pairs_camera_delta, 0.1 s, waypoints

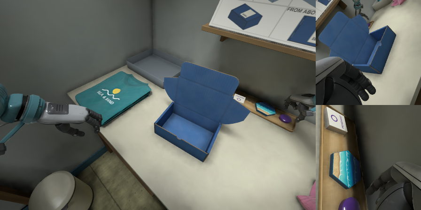R 598 36 600, 26 67 70, 2 -72 69, 39, tips 15 10 125, 15 84 126, 6 44 74. L -214 80 415, 6 58 81, -93 33 -17, 27, tips 15 -26 124, 21 -68 126, 4 -68 125. Base. Head 0 47. Camera 1327, 0 -68 -73

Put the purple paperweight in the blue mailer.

R: position x=+9 y=-3 z=+6 rotation rx=+0.4 ry=+2.1 rz=+1.2 grip=+1 thumb thumb_x=+0 thumb_y=+0 thumb_z=+0 index index_x=+0 index_y=+0 index_z=+0 middle middle_x=+0 middle_y=+0 middle_z=+0 | L: position x=+0 y=+0 z=+0 grip=+1 thumb thumb_x=+0 thumb_y=+1 thumb_z=+0 index index_x=+0 index_y=+0 index_z=-1 middle middle_x=+0 middle_y=+0 middle_z=+0 | base forward=+0 left=+0 turn_left=+0.0 | head pan=+0.0 tilt=-0.4
